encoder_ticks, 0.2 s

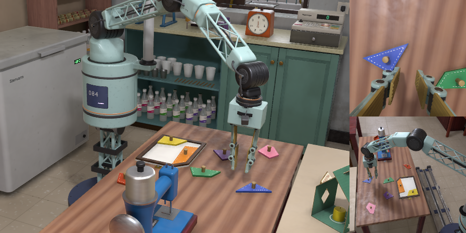R joints -58 67 55 0 60 58, 583 871 80, -1 -2 -100, -1 -100 2, 36. Torso joints 229. Camera 2113 1201 851, -87 -34 -36, -38 93 4
1393,2809,2669,2049,2732,2707,36,229

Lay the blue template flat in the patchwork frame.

1388,2863,2548,2049,2781,2711,36,229
